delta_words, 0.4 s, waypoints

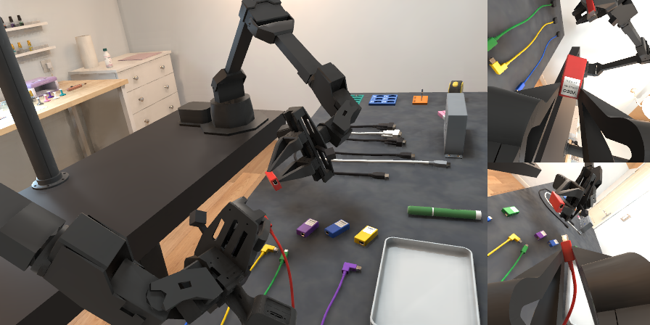R -12 298 425, 54 21 82, 48 -87 -9, 10. L 15 306 595, -77 25 -59, -33 -94 5, 21. Camera 1225, -6 42 90, 99 13 0

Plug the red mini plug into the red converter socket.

R left 12 up 14 near 8 tipnear 8 cw 11 tipright 19 close 5 L left 15 up 10 near 50 tipaway 2 tipleft 21 close 5
